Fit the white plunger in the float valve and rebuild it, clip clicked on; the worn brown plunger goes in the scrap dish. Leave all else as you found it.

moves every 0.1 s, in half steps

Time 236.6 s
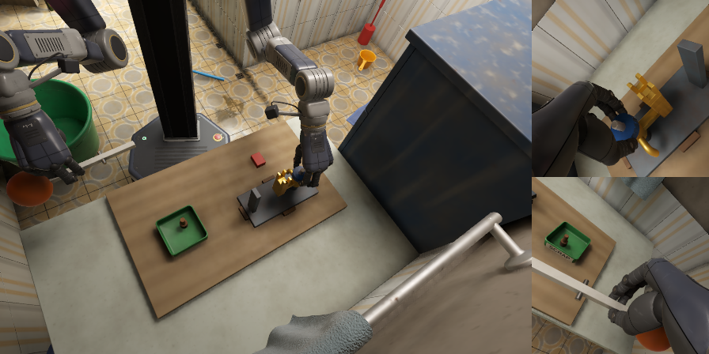C562 R423648321500600500553500415007t515533624i525554626m507556626r490543556l478542551e420642401 L550669339501600500475500597032t520478624i522430625m504432624r490460561l479460554e522645433

L496498500498534500500t499454479r500499497l500500498
L496498500500524500500
L494498500500512502500t495454479m500519492r500499498l500499498
hold
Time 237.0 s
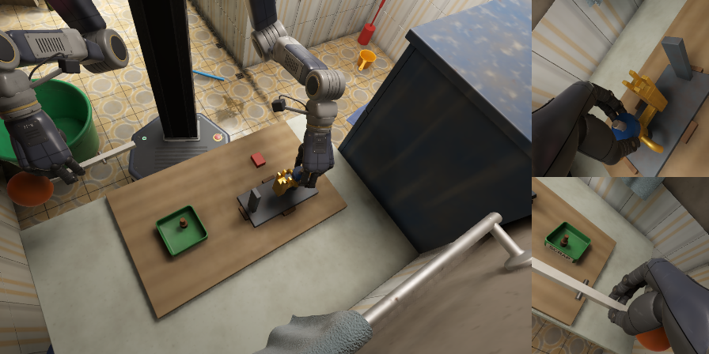C562 R423648321500600500553500415007t515533624i525554626m507556626r490543556l478542551e420642401 L550669339500600500492500600032t523478624i522430625m505432624r490459558l478460552e525644433

Rt504518494m499492496
Lt493454479r500499499l500499499
L496498500500500500500t495475493i500513497m501510497
L496498500500496500500t501500500i500501500m501500500r500500501l500500501
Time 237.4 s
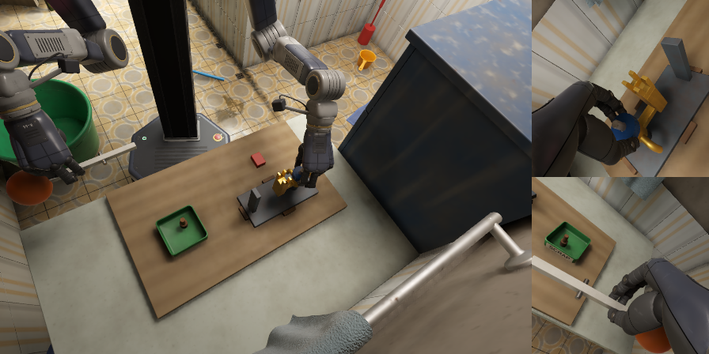C562 R423648321500600500553500415007t516533624i525554626m507556625r490543556l478542551e420642401 L550669339500600500491500600032t522478624i522429625m504432625r490458556l478458551e525644433

L496498500500488500500t500501500i500499500m500499500r500501501l500501501
L494498500500476500500t500502500i500497500m500497500
L494498502500460500500t500502500i500496500m500496500
L496498502500444498500t499506500i500494500m500493500r500500502l501500501
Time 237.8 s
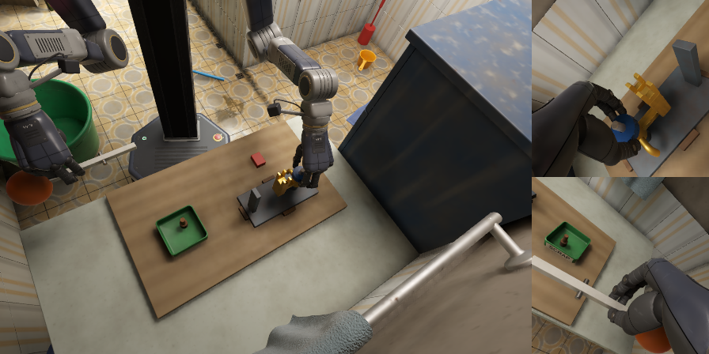C562 R423648321500600500553500415007t516533624i525554626m507556625r490543556l478542551e420642401 L550669339499600500473500596039t522482625i522426626m504429625r490459557l478459552e521645433

L498498502500450498500t496504500i501497500m501494500r500500504l501501504
L500498502498474500500t495501500m502497500l501501503
Lt495498500m502499500l501502503
Li501500500r500500502l501502503
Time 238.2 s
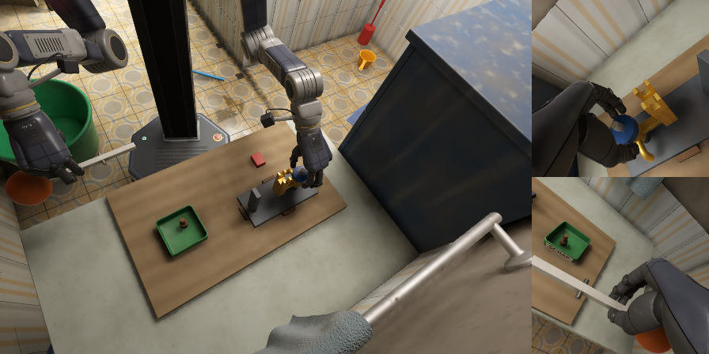C562 R423648321500600500553500415007t516533624i525554626m507556625r490543556l478542551e420642401 L550668339500600499451501587047t518485625i523423626m505424625r490459561l479460555e517646432

L498498502t498499500r500500502
Lt499494500i501505500m500505500r500500504l500500503
hold
Lt500494500i500506500
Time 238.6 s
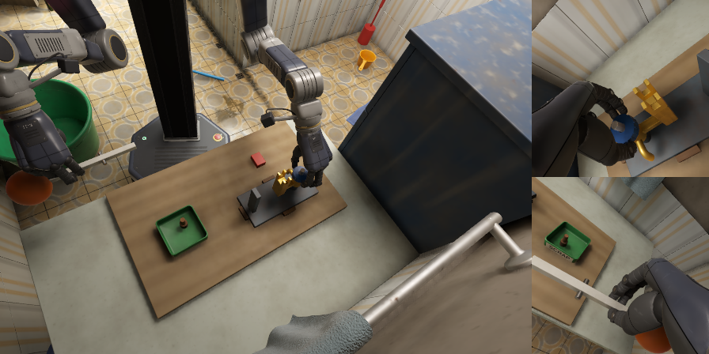C562 R423648321500600500553500415007t516533624i525554626m507556625r490543556l478542551e420642401 L550668339500600499451501587041t515482625i524426626m506426625r490460565l479462559e517646432

Lt500500499i500506500m500505501
Li500506500m500505500
Lt500489498i499505499m500503499
Lt502469492i498512496m500510495r500500498l500499498
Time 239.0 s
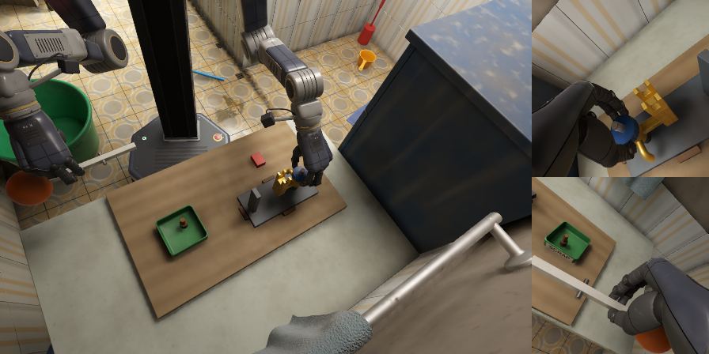C562 R423648321500600500553500415007t516533624i525554626m507556625r490543556l478542551e420642401 L550668339500600499451501587037t515482624i524430626m506430626r490460566l479461559e517646432

Lt505453482i497520493m499518492r500500497l501500497
L498498502500504498500t506451478i497523492m499521491l501500497
L500498500500514498500i497525491m499522490r500500497l501499497
L500498500500526500500r500500497l501500497e522494505
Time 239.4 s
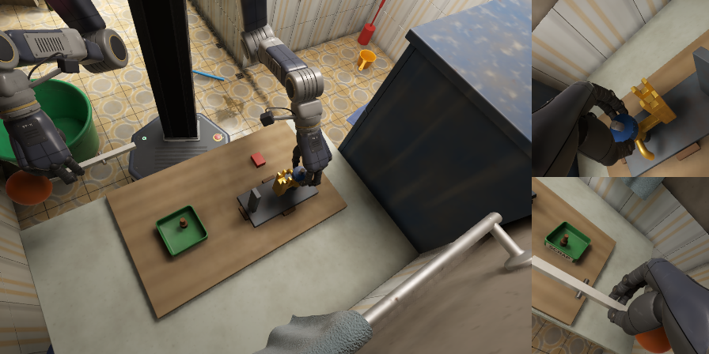C562 R423648321500600500553500415007t516533624i525554626m507556625r490543556l478542551e420642401 L549669339500600500456501590033t515478624i524430625m505430625r490460562l479461556e517646432

L500498500500534500500l500500498
L500498500500536500500r500500497l500500498
L498498500500534500500
L498498500500524500500
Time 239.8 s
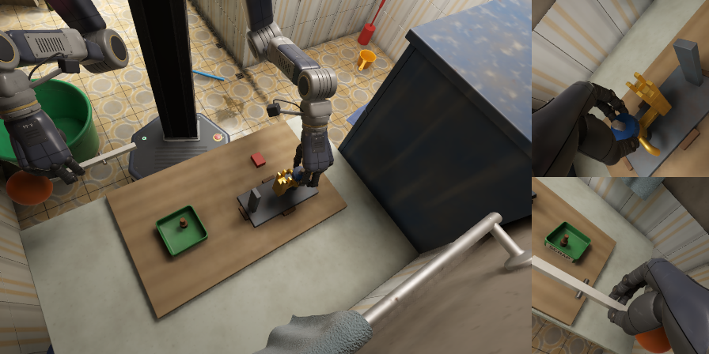C562 R423648321500600500553500415007t516533624i525554626m507556625r490543556l478542551e420642401 L550669339500600500479500598031t522478624i524430625m504432624r491460559l479460553e522645433

Lt497453478m502519492r499499498l500499499
L496498500498504500500
Lt494453478l500499499
L494498500
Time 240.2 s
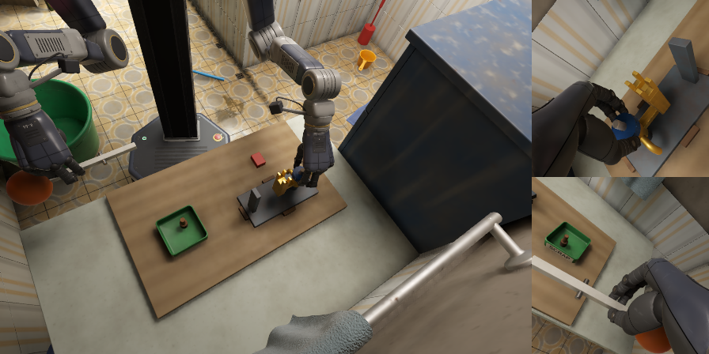C562 R423648321500600500553500415007t516533624i525554626m507556625r490543556l478542551e420642401 L550669339500600500483500599031t524478624i524430625m504433624r490459557l479460552e523645433

Lt495474493i498513497m501510497
L494500500t501500500i500501500m500501500
R506498502 Lt500501500i500499500m500499500
R520498503 Lt500502500i500497500m500497500
R546498504500502498500 L494492502t499502500i500496500m500496500
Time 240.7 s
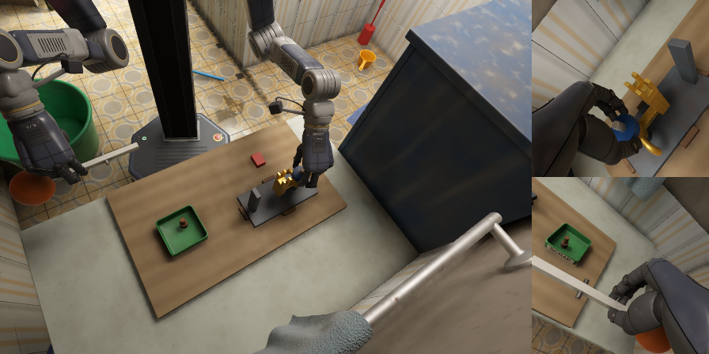C562 R425647321500600500553500415007t516533624i525554626m507556625r490543556l478542551e420642401 L550669339500600499484501599037t524481624i524428626m504430625r490459557l478459552e523645433

R574498505 L496478502t497507500i500493500m500492500r500500502l500501502
R592496506498500498500 L498460502500498500500t494513500i500486500m501482500r501502503
R600496507e529490515 L498444504500496500500t493512500m501485500r500501506l500501505
R602496505498502498500 L481442517500492500500m502492500
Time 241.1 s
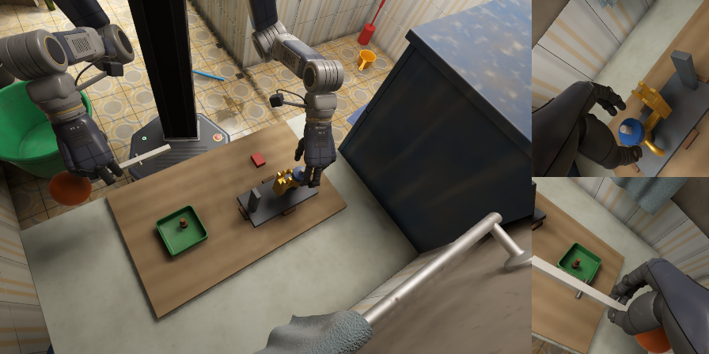C562 R444647321501600500552499415007t516533624i525554626m507556625r490543556l478542551e424641404 L549661339500600499483501598062t519492625i524415626m505414625r490460561l478460554e527643432

R602494505 L454454538500486500500t497502500
R600494507498502498500 L430466555500484500500t498500500r500500502l501500502
R600494507t502518494i497491497 L423472562502484500500r500500502
R594496506 L429488557502484500500r500500502l500500502e399520517
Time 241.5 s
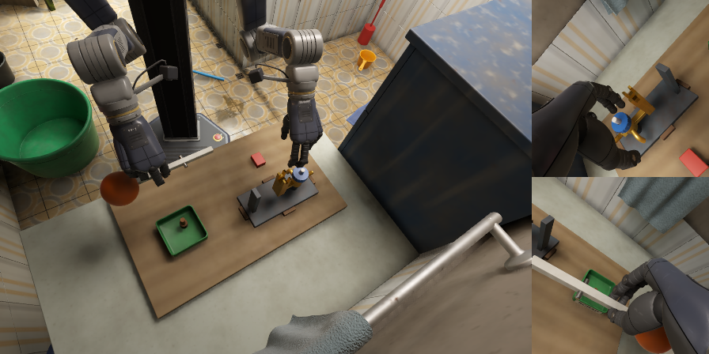C562 R468646322502600499551498414007t516533624i525555626m507556625r490543556l478542551e431637405 L537652350500600499472501596066t516494625i524413626m506413625r490460564l479461558e513647435

R580496504498500498500 L440508547500484500500e364514508
R570496503 L450518536500484500500l500500501e334500494
R574496505498502498500i498489496 L459538528500484500500e332478498
R586496506 L469572523502484500500e348458513
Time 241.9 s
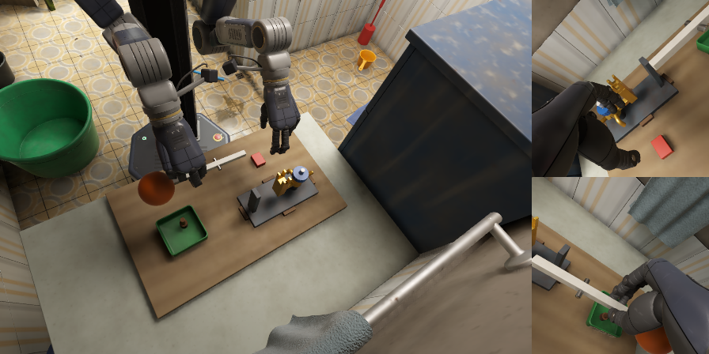C562 R486646322502600498550497413007t516533624i524555627m507556625r490543556l478542551e438633405 L526657358500600499460501592066t515494625i524413626m506413625r490460566l478461559e479647435

R598496505498502496500 L483590517502484500500e383454517
R604496505 L492592510502484500500e424464512
R604496507 L498578504502488498500e458478506
R602494505 L500552500500492498500
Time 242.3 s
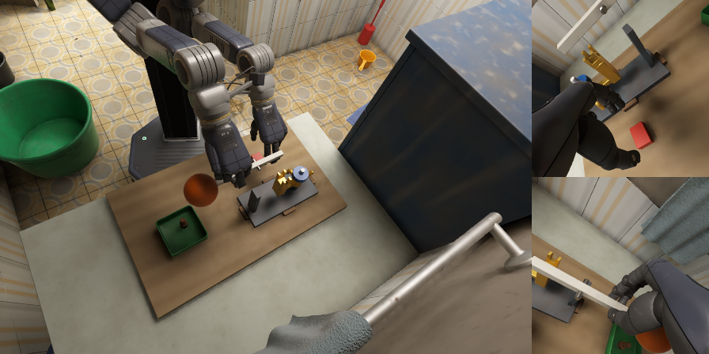C562 R509645323503600497549496413007t516533624i525555626m507556625r490543556l478542551e447624403 L524676360500600500450500586066t515494625i524413626m506413625r490460566l478461559e460639438

R588506504498502498500 L498528500
R562530503498502496500 L498510502500498500500
R536540504
R512538501
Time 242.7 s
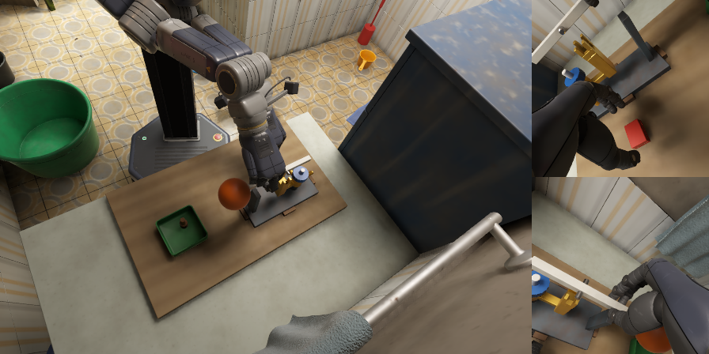C562 R524651324504600497549495413007t516533624i525555626m507556625r490543556l478542551e451618399 L524680360500600500448500585066t515494625i524413626m506413625r490460566l478461559e459638439

R498526500
hold
hold
L498498502
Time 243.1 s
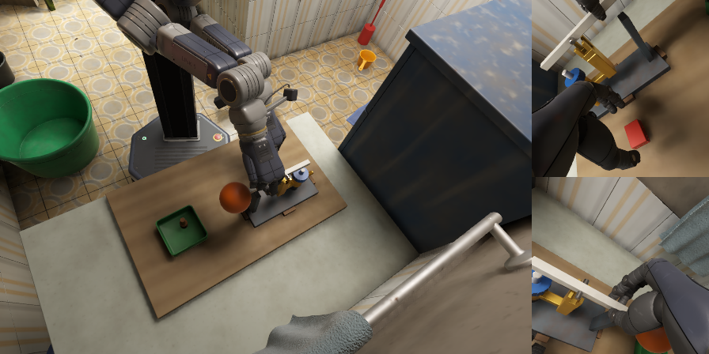C562 R524654324505600496549494413007t516533624i525555626m507556625r490543556l478542551e450619399 L524680360500600500448500585066t515494625i524413626m506413625r490460566l478461559e459638439

hold
R498500500
R498502498500500498500
R498502498
hold
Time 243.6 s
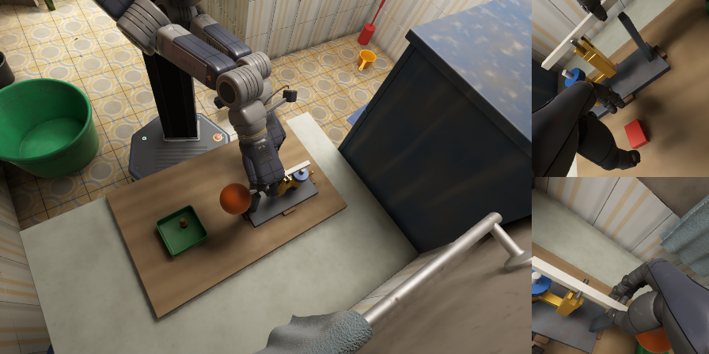C562 R524655323506600496549494413007t516533624i525555626m507556625r490543556l478542551e450619399 L524680360500600500448500585066t515494625i524413626m506413625r490460566l478461559e459638439

hold
hold
R498506502 L498508502t500496500i499504500m500505500
R498512502 L498520502
